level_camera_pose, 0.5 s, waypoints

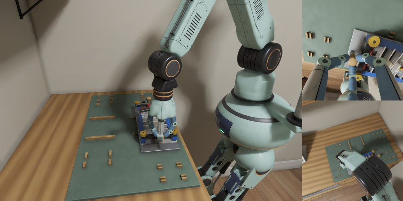R 41 421 543, 0 100 0, 11 0 99, 18, tips 0 -17 146, 14 8 146, -15 9 146. Base. Camera 1353, 1 47 88, 100 -2 0
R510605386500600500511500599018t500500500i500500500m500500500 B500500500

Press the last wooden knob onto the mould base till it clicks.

R510607386500600500511500599002t500514493i482490490m518489488
